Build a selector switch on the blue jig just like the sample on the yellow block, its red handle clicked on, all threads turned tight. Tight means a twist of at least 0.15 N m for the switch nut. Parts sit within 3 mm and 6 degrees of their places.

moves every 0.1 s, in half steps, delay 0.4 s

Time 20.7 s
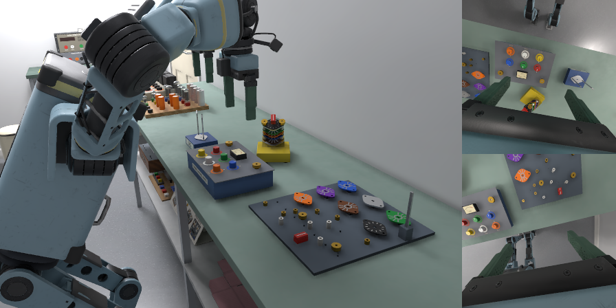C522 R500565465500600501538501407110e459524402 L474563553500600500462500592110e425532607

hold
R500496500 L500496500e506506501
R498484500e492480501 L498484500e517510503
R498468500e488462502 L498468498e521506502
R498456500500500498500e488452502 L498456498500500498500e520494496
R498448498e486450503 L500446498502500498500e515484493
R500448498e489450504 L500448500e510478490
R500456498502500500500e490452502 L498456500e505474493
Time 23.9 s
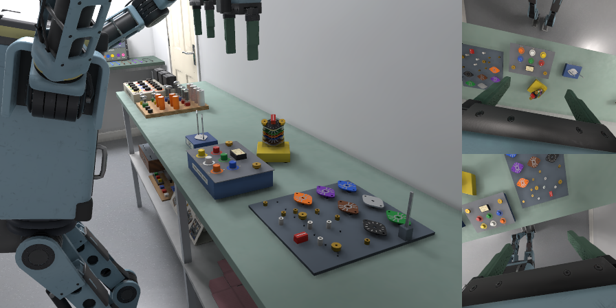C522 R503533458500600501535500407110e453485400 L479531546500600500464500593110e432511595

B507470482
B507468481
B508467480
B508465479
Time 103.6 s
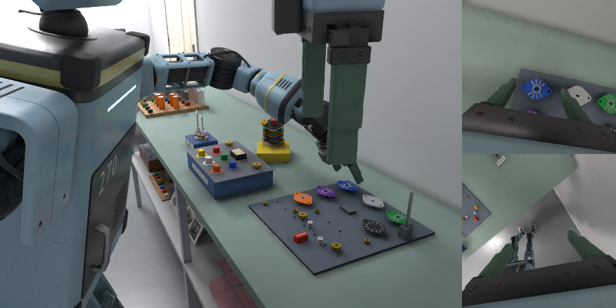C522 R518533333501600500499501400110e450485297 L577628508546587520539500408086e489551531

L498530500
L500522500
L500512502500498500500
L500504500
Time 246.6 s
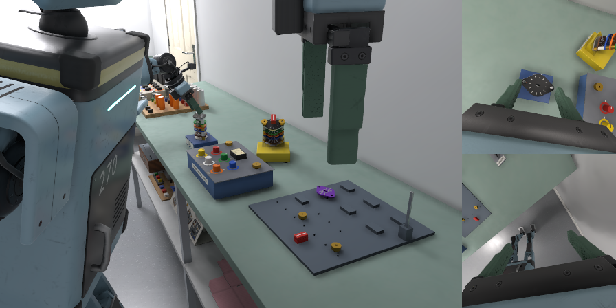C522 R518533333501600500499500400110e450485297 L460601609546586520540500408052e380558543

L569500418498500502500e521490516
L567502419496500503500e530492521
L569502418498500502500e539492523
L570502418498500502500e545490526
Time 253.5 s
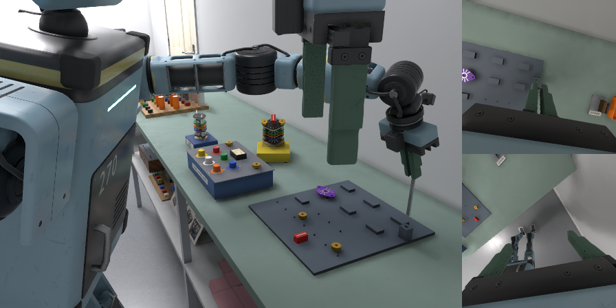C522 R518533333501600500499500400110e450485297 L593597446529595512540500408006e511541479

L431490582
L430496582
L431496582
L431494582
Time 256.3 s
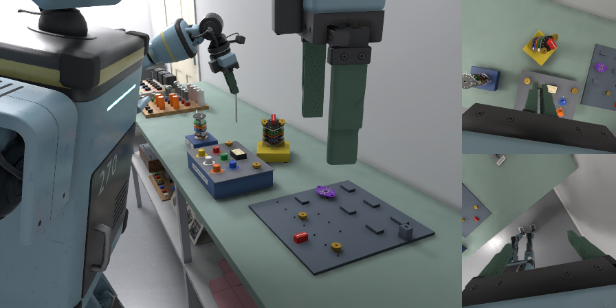C522 R518533333501600501499501400110e450484297 L493577568528595512540500408006e405553555

L433494579e480506491
L433494581e489508494
L435496579
L442504572
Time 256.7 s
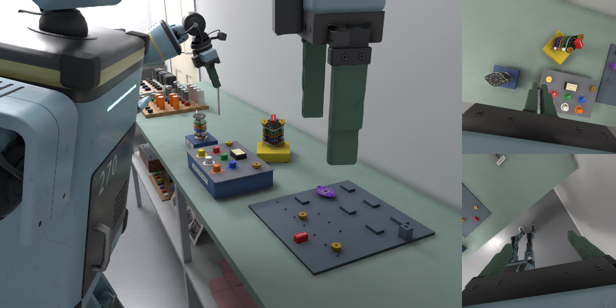C522 R518533333501600501499501400110e450485297 L478576586528595512540500408006e398556553

L452514558502500500500
L472524536
L490528514
L500520502
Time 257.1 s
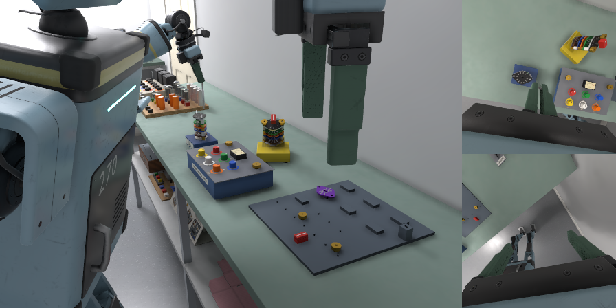C522 R518533333501600501499501400110e450485297 L464575604528595512540499408006e396556552

hold
hold
hold
hold
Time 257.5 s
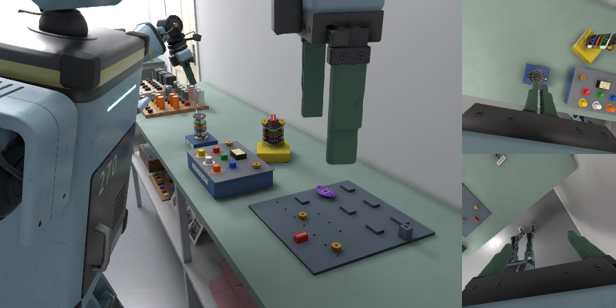C522 R518533333501600501499501400110e450485297 L458580610528595512540500408006e395556551

L502502502500498498500
L506506501
L506510501e504506501
L507510503e506510501
L507508503502500500500e504506501
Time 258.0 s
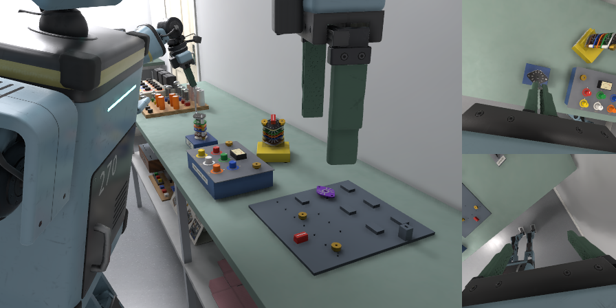C522 R518533333501600500499500400110e450485297 L459580610528595512540500408006e395556551

L507508503
L504510501
L502510502500500498500
L500510500
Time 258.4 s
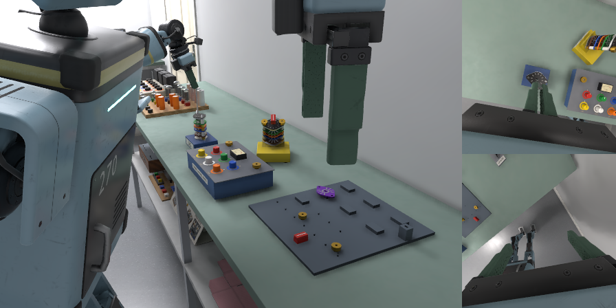C522 R518532333501600500499500400110e450485297 L460582611529595513540500409006e396558551

L500510500
L500510500
L500512500
L500512500
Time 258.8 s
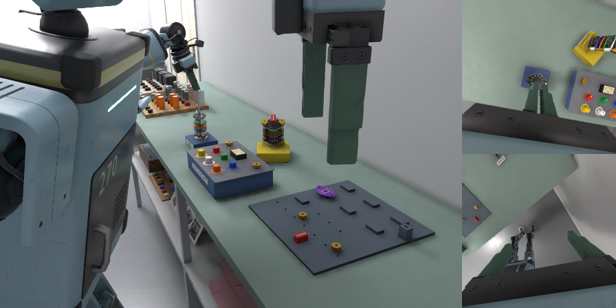C522 R518533333501600500499500400110e450485297 L461585611529595513541500409006e395558551

L500510500
L500510500
L500510500
L500510500
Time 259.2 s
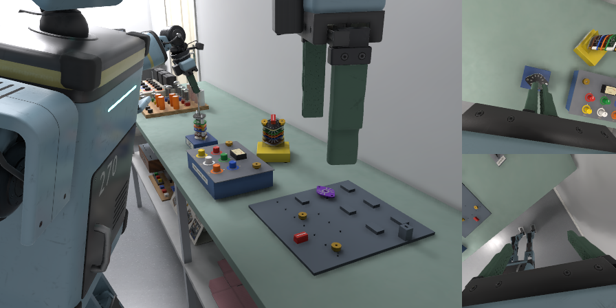C522 R518533333501600500499500400110e450485297 L461587611530595513541500409006e395559551

L500512500
L500512500
L500510500
L500510500
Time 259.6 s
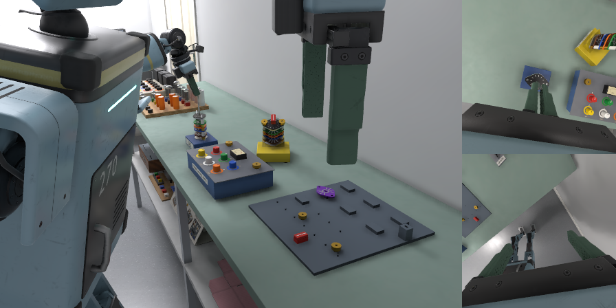C522 R518533333501600500499500400110e450485297 L461589611530595513540500409006e394559550

L500512500
L500512500
L500510500
L500510500e500508498
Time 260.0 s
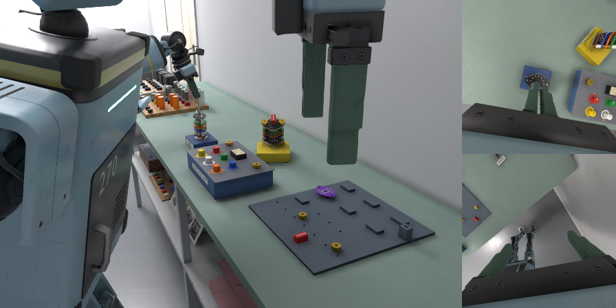C522 R518533333501600500499500400110e450485297 L461592611530595513540500409006e394560550

L500510500e500508498
L500510500e500508498
L500510500
L500512500
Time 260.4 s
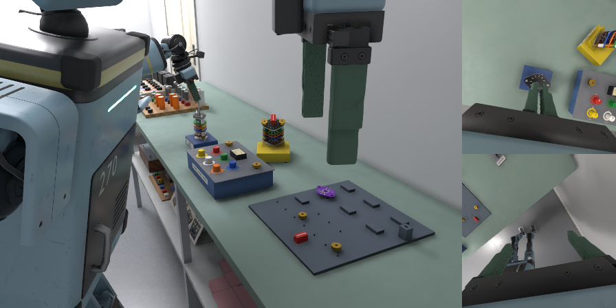C522 R518533333501600500499500400110e450485297 L461595611530595513540500409006e393561550

L500512500
L500510500
L500510500
L500510500
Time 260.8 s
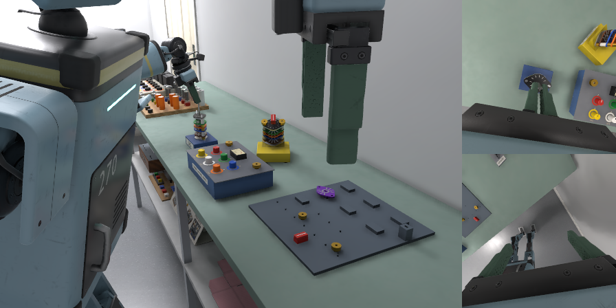C522 R518533333501600500499500400110e450484297 L461597611530595513540500409006e393562550

L500512500
L500512500
L500510500
L500510500
